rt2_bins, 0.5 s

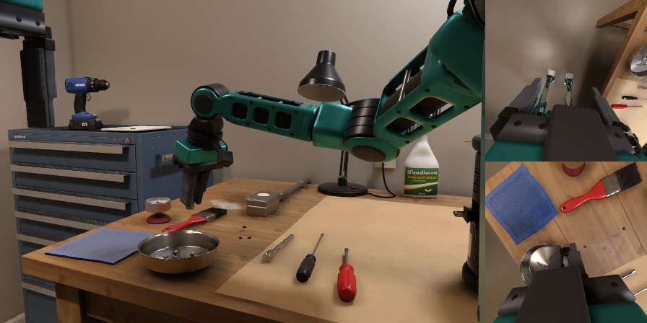R 563 -466 868, 32 -12 -94, -34 -94 0, 16. L 472 -19 1045, 0 0 -100, 0 -100 0, 94. Camera 128 182 1052, 43 -89 -14, -90 -44 -1

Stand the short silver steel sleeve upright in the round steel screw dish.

0 102 206 122 128 128 128 255 128 128 128 128 128 128 0
